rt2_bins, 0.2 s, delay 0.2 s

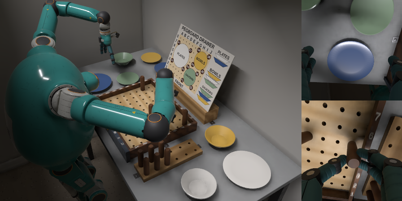R 397 -268 113, -1 -1 -100, 26 -97 0, 15, tips 0 -16 145, 12 16 146, -12 16 146. L 374 316 166, 0 0 -100, 0 -100 0, 126, tips 0 75 145, 12 -74 147, -12 -74 147. Base. Camera -107 -1063 974, 38 69 -62, 87 -49 -2

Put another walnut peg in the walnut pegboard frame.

0 128 128 125 128 128 128 255 128 128 128 128 128 128 128 128 128 128 128 128 128 128 128 0 128 128 128 128 128 128 128 128 128 128 128 128
